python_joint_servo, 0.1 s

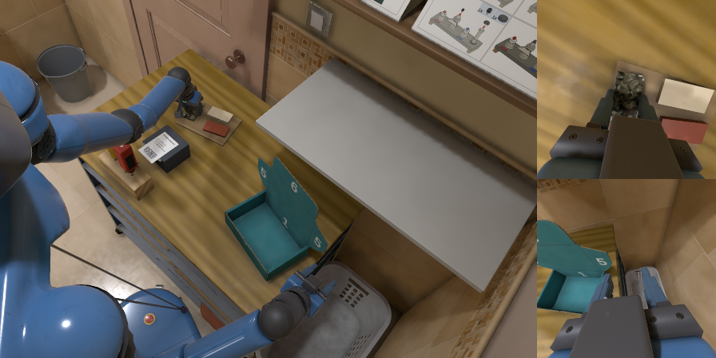R joints 9 -5 125 23 -70 -24, 550 -206 235, 78 25 -57, 31 -95 0, 52. L joints 41 38 41 1 -63 -3, 551 617 25, 21 17 -96, 62 -79 0, 44. Torso joints 775. Base. Camera 212 -401 1241, 31 43 -85, 87 -49 7
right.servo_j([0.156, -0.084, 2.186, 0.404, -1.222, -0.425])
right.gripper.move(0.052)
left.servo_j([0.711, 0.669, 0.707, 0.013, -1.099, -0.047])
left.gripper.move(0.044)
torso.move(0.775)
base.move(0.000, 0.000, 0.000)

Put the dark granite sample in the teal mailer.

right.servo_j([0.158, -0.084, 2.187, 0.406, -1.223, -0.426])
left.servo_j([0.702, 0.626, 0.850, 0.009, -1.197, -0.036])
left.gripper.move(0.036)
